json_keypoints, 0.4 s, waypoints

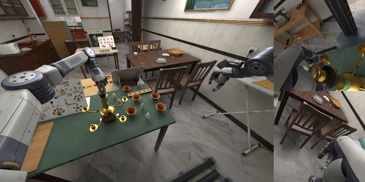R 541 -418 1178, 9 -2 -100, 98 -17 9, 26, tips 15 18 124, 15 76 125, 7 43 74, -10 40 66, -21 39 59. L 609 241 1097, 1 0 -100, 76 65 0, 32, tips 14 -23 125, 24 -70 125, 6 -70 126, -10 -41 60, -22 -40 55. Base. Head 0 40. Camera 135 0 1478, 77 0 -64, 0 -100 0
{"right": {"points": [530.0, -416.5, 1298.0, 518.1, -414.6, 1176.3, 563.5, -422.3, 1180.6], "thumb": [15.0, 18.1, 124.2], "index": [15.2, 75.5, 125.2], "middle": [6.5, 43.1, 74.0], "ring": [-9.8, 40.4, 66.1], "little": [-21.0, 38.9, 59.5]}, "left": {"points": [608.4, 241.1, 1217.4, 628.7, 257.9, 1097.5, 589.4, 224.3, 1097.3], "thumb": [14.4, -23.4, 124.8], "index": [23.9, -70.0, 125.3], "middle": [5.7, -70.2, 125.6], "ring": [-9.8, -41.1, 60.2], "little": [-21.9, -39.8, 54.5]}, "base": [0.0, 0.0, 0.000], "head": [-0.002, 0.693]}

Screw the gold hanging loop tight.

{"right": {"points": [530.1, -416.2, 1298.0, 518.0, -414.3, 1176.3, 563.8, -422.1, 1180.6], "thumb": [14.8, 18.1, 124.2], "index": [15.1, 75.9, 125.7], "middle": [6.5, 43.1, 74.1], "ring": [-9.8, 40.6, 65.8], "little": [-21.6, 38.6, 59.7]}, "left": {"points": [608.8, 241.4, 1217.3, 623.5, 263.3, 1097.4, 595.0, 220.1, 1097.2], "thumb": [14.3, -23.1, 124.8], "index": [23.9, -70.1, 125.3], "middle": [6.5, -70.1, 125.6], "ring": [-9.8, -40.1, 65.2], "little": [-20.9, -38.8, 58.5]}}
